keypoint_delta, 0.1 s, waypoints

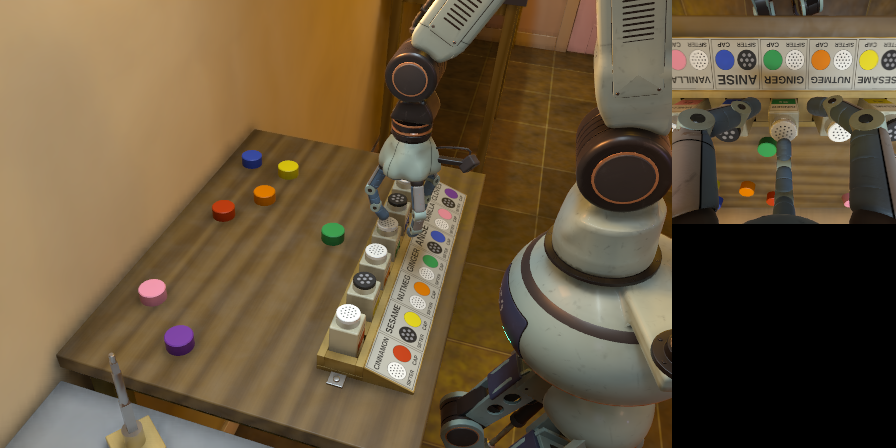R 135 606 810, 4 100 -1, -74 2 -67, 54, tips 0 -35 146, 30 17 146, -30 18 147. Base. Camera 1570, 2 61 79, 100 -4 0

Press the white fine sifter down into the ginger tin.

R503504499499499496506500502t500499500i500500500m500500500 B500500500
